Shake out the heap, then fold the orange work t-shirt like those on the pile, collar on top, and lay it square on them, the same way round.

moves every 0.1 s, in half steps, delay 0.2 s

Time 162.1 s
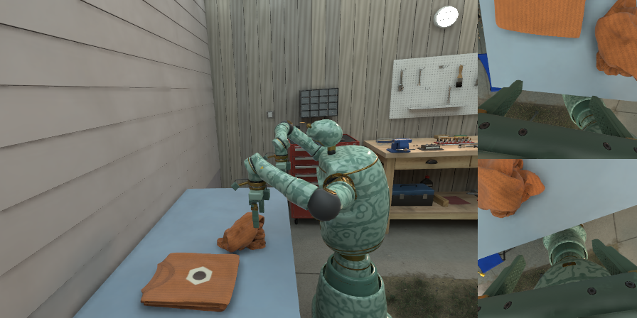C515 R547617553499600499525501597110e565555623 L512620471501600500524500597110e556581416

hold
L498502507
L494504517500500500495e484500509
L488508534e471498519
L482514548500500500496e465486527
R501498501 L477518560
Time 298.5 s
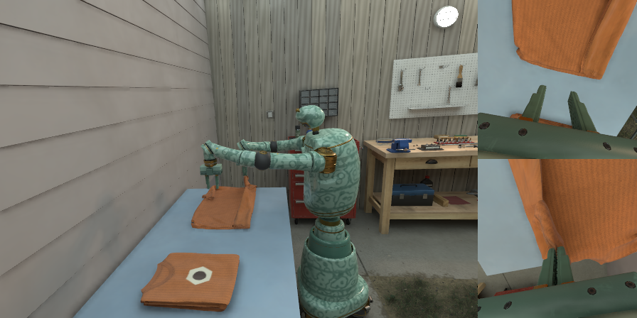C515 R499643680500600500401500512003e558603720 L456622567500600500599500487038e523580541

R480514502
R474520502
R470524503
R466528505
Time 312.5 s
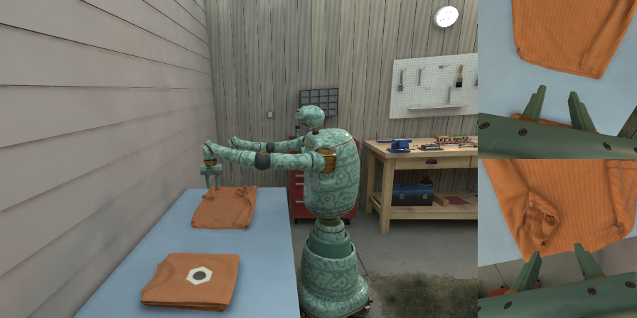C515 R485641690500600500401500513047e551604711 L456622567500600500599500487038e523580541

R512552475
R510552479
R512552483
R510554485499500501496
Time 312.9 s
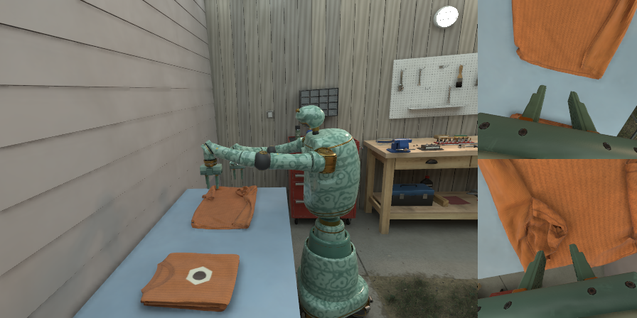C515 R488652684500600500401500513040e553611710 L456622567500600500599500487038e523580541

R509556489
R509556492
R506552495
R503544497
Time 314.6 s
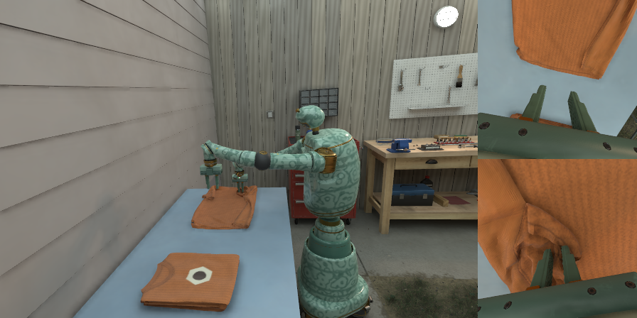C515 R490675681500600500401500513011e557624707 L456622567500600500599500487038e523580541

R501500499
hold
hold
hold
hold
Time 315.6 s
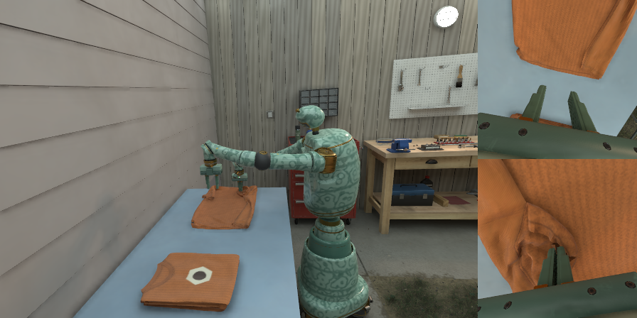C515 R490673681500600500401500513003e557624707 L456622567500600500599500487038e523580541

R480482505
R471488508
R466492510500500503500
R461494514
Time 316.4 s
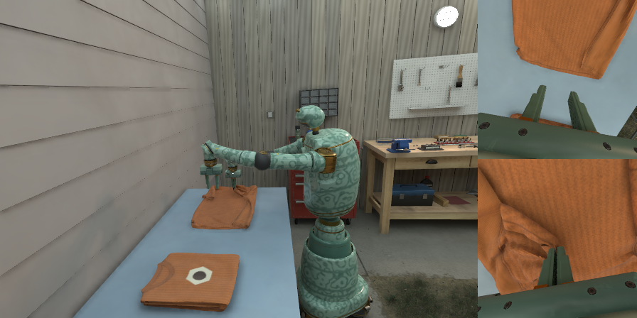C515 R477668685501600499401501513003e548616697 L456622567500600500599500487038e523580541

R477516508503500503500
R481514507
R487510504
hold
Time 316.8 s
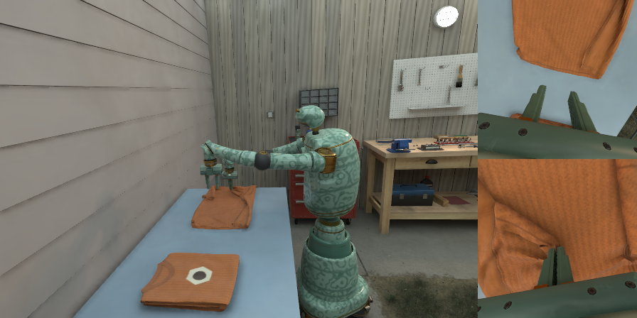C515 R472672687500600500401500513003e544612690 L456622567500600500599500487038e523580541

hold
R501500501
hold
hold
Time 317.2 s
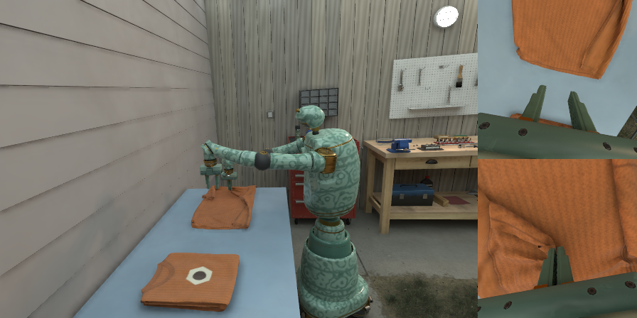C515 R471672687500600500401500513003e543611689 L456622567500600500599500487038e523580541

hold
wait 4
R499506499
R497512500
R496514501500500500500
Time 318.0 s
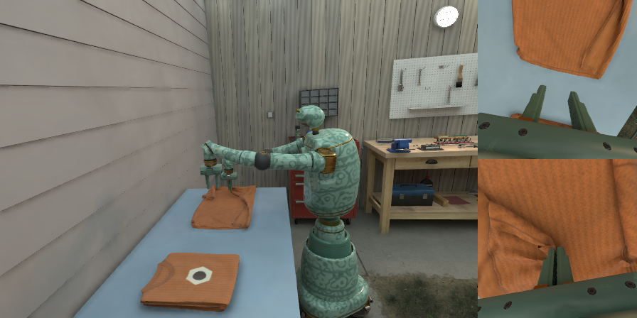C515 R471673687500600500401500513003e543611689 L456622567500600500599500487038e523580541

R496512501
R497506500
hold
hold
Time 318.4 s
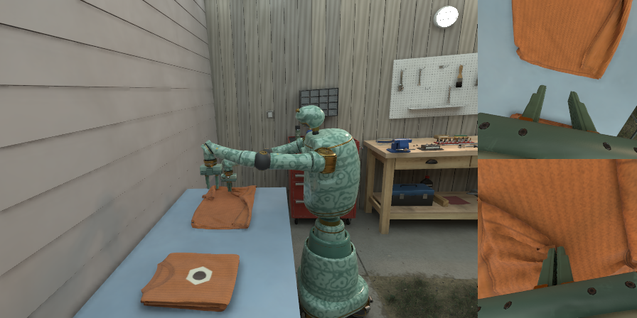C515 R470676687500600500401500513003e542610684 L456622567500600500599500487038e523580541

hold
hold
R500498500500500500523
hold
hold
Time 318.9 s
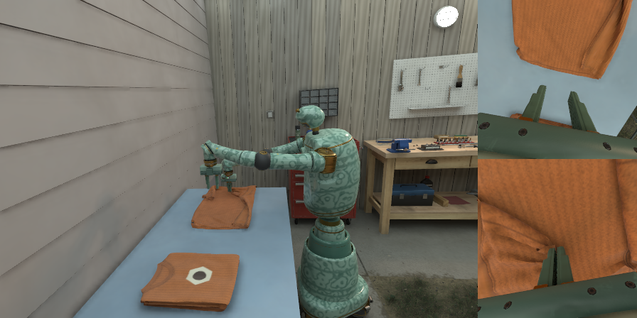C515 R470676687500600500401500513008e541609683 L456622567500600500599500487038e523580541

hold
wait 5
R503484500 L500498500
R504468502500500500504 L499500501
R506452500 L499500501501500501500
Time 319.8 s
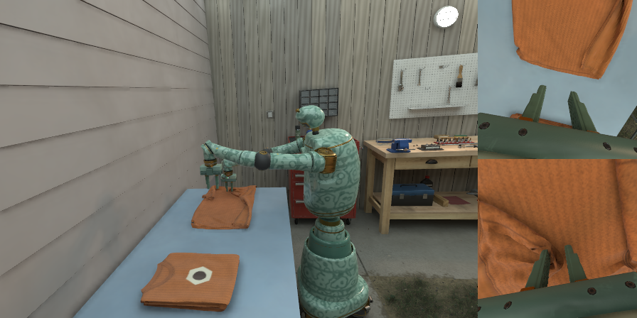C515 R470676687500600500401500513026e541609683 L456622567500600500599500487038e523580541

R504442499500502500503 L499502501501498501500
R500442497498512504500 L496504501501488504500
R499448496497524508503 L494504503504478507503
R497452494497528511500 L494506503505472509500
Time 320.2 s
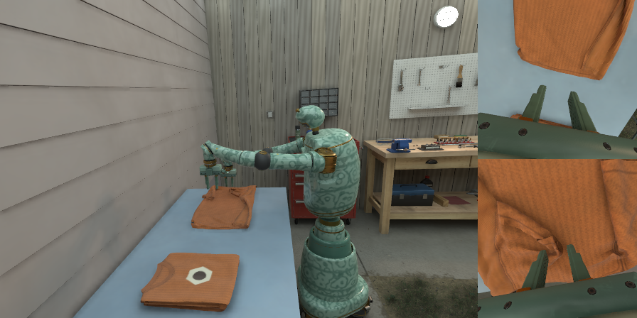C515 R470663687498600500401498516032e543609691 L455623568499600501600502491038e522580541

R495456491497528511500 L494506503505472509500
R493458490498528510500 L494506503504472510500
R493462490495530510505 L491508503505470511500
R492466488495530510500 L493508501507470510500
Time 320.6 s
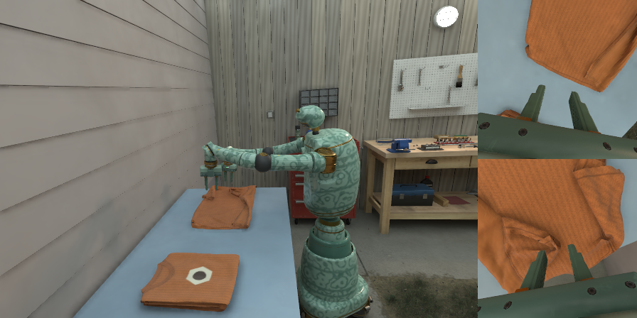C515 R469654686491600500407492535035e545609695 L454624569492600503599507510041e523581537

R490468487497528511500 L494506503505472509504
R490472487497528511500 L493506504505472509500
R490476490497528511505 L491508503504472510500
R489478491497528511500 L493508501504472510500
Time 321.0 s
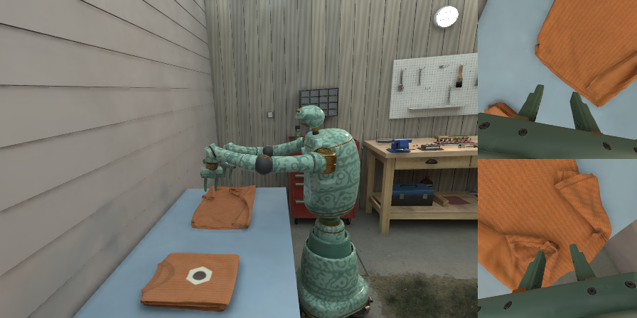C515 R466647683483598500418485555040e545608697 L452626569484599504594514532045e523583533

R490478490497528511500 L494506503505472509500
R490480490494528511500 L494506503508472509500
R489484491493526513500 L494506503510472507500
R490486490491526511500 L494506503511472506500
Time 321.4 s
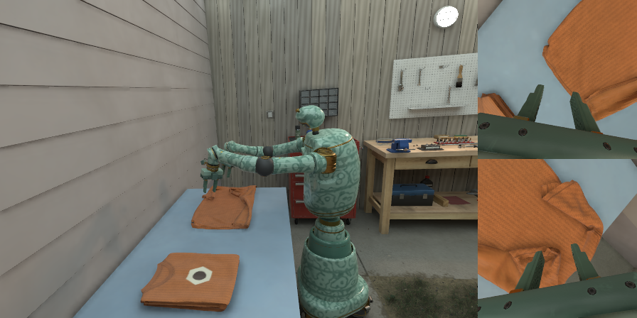C515 R464642681475597502433481572045e545608698 L450628570477597504583518552045e524584530

R490484490490526512500 L493506504511474506500
R489484491488526514500 L493506504511474506500
R489486494490526512500 L494504503511474506500
R489488491490526512500 L494504503513474507500e503498486
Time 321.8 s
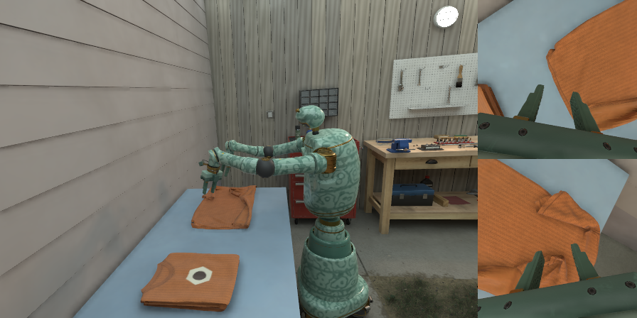C515 R461639679466594502452481585045e546608699 L448630571471596506569517570045e525585528

R488488490488526514500 L493506501513472507500
R487488493488524514500 L493504501511472506500
R487486495490524512500 L494504503510474507500
R486488494490526512500 L494506503510474507500
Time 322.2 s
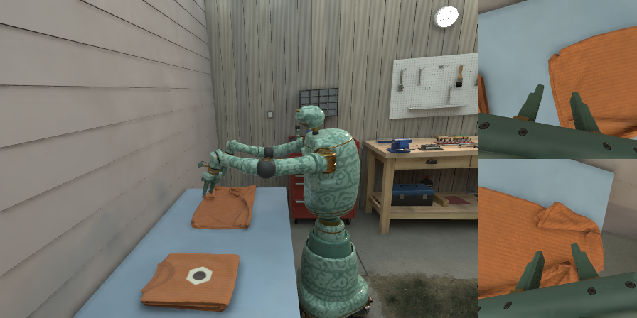C515 R458637678458591502472485595045e546609699 L446631571465593508552513584045e525585525

R486490491488526514500 L493506501511474506500
R487492493488526514500 L491504503513474507500
R487492495488524511500 L493504504513474507500
R489494494490522510500 L494504503511476506500
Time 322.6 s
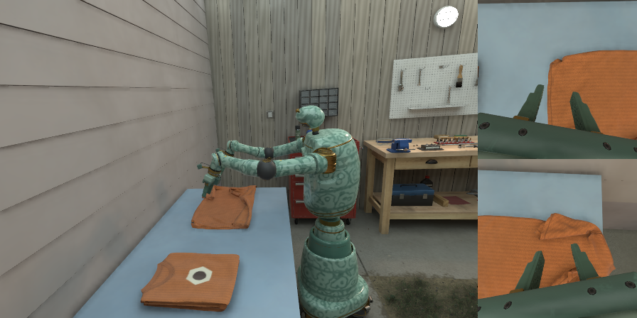C515 R455634676450586504492491599045e546610699 L445632572459591507533507594045e525586524

R489496494493520510500 L496504501508480503500
R492496497494516508500 L497502500506484503500
R496496498496510507500 L499500501504490504500
R499498499 L500500500503496503500
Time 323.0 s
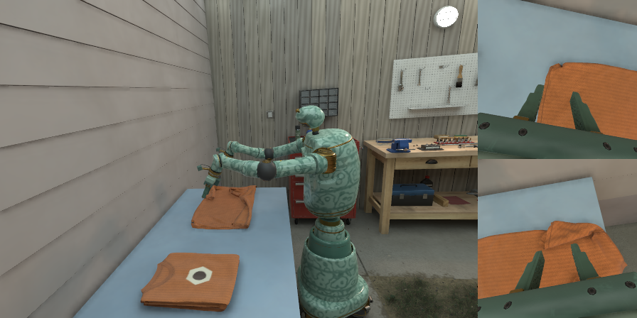C515 R452634675444583507510498600045e546612697 L443634572455589507516501599045e526587524

hold
R500498500500500500500
hold
R503500500
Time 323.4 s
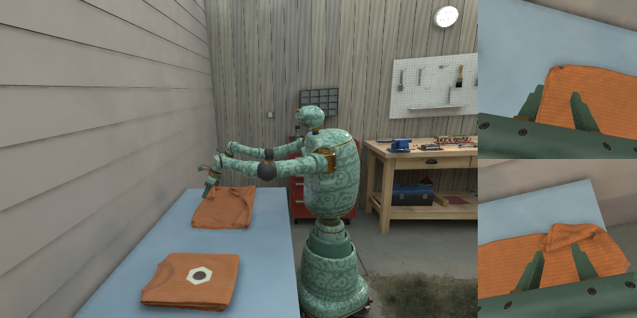C515 R452633675443582507513500599045e546612697 L443634572453588507513500599045e526587523

R501512499e497516497 L501510501e496524501
R500530500e495544491 L500530500499500499500e492558500
R497546500e492566488 L497548500e490578498
R497550500e492572488 L499552501e490580495
R501544499500500500500e492570488 L501544501e492576494
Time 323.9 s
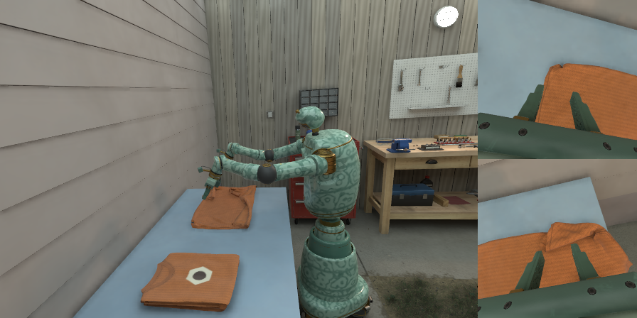C515 R452638675443582507513500599045e546621696 L443639572454588506513500599045e524598523

R504530499e489564488 L503530500e492568494
R503514500e488554487 L503514497e490554495
R503500500e492530488 Le496530498
L503496500501500501500
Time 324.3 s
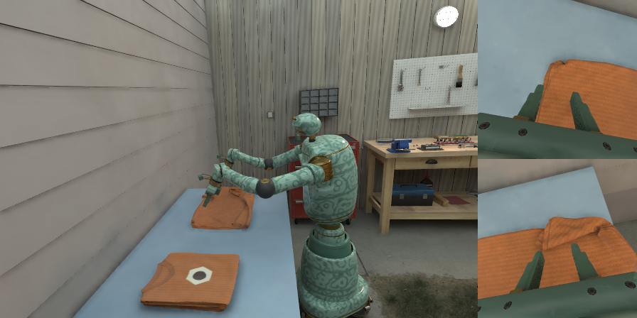C515 R452647675443582507512500599045e543635693 L443648572454588506513500599045e522613522

L504494502
hold
hold
B501500500
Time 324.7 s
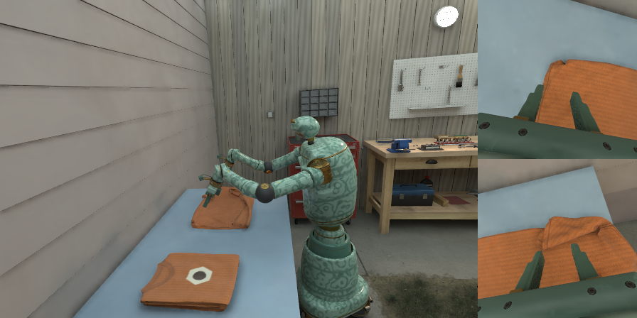C515 R452647675443582507513500599045e543636692 L443647572453588507513500599045e522614522

B503501500
B507501500
B511502501
B514503501
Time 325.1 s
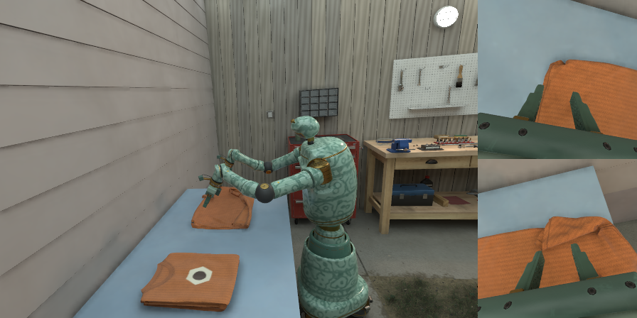C515 R451647675443582507513500599045e542636692 L442647572453588507513500599045e521614522

B516503500
B516503500
B516503501
B514502501
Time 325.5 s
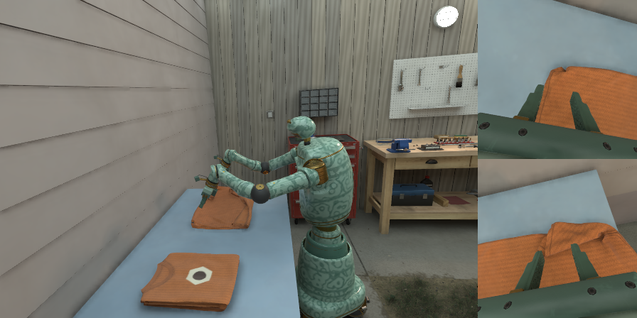C515 R445647674443582507512500599045e537636692 L437647571453588507513500599045e516614521

B511502501
B508501500
L503498500 B505501500
hold
